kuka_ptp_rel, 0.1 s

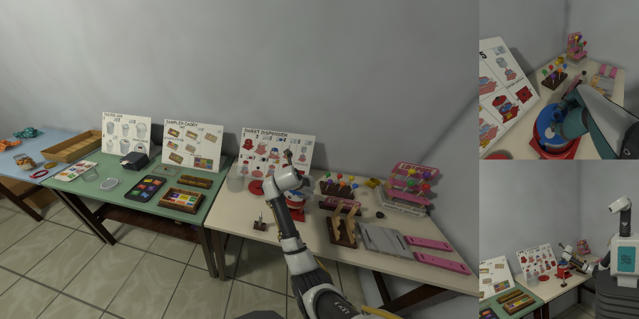R joints 23 12 98 -33 -95 104, 514 -424 167, 54 -14 -83, -25 -97 0, 9, tips 15 28 124, 16 59 126, 7 45 63, -10 43 56, -22 42 51. Torso joints 364. Base. Camera 90 -28 681, 78 -22 -59, -27 -96 0

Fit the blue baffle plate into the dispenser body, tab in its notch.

PTP_REL {A1 -0.32, A2 -0.18, A3 -0.49, A4 -0.15, A5 0.65, A6 0.47}
GRIP(0.0)
